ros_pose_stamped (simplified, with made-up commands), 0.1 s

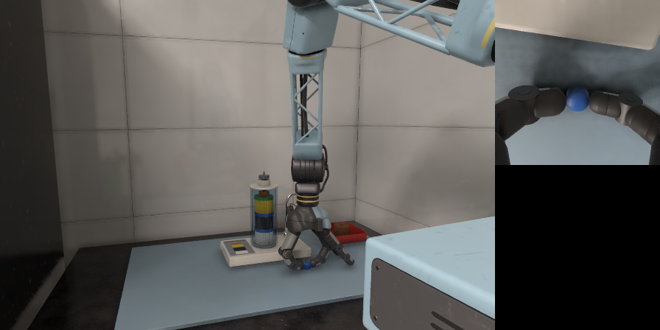R 706 -40 16, -1 0 -100, -1 -100 0, 20, tips 0 -23 158, 30 125 157, 0 21 160, -30 121 160. Camera -33 414 415, 93 -35 -13, -36 -93 -1
pose: {position: {x: 0.7061, y: -0.0397, z: 0.0158}, orientation: {x: -1.000, y: 0.005, z: 0.004, w: 0.002}}
gripper: {position: 0.0201}
thumb: {thumb_x: 0.0000, thumb_y: -0.0228, thumb_z: 0.1581}
index: {index_x: 0.0303, index_y: 0.1250, index_z: 0.1567}
middle: {middle_x: 0.0000, middle_y: 0.0206, middle_z: 0.1601}
ring: {ring_x: -0.0303, ring_y: 0.1209, ring_z: 0.1604}

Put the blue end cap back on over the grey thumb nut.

pose: {position: {x: 0.7060, y: -0.0395, z: 0.0154}, orientation: {x: -1.000, y: 0.005, z: 0.002, w: 0.002}}
gripper: {position: 0.0219}
thumb: {thumb_x: 0.0000, thumb_y: -0.0268, thumb_z: 0.1571}
index: {index_x: 0.0303, index_y: 0.1240, index_z: 0.1567}
middle: {middle_x: 0.0000, middle_y: 0.0186, middle_z: 0.1592}
ring: {ring_x: -0.0303, ring_y: 0.1249, ring_z: 0.1574}
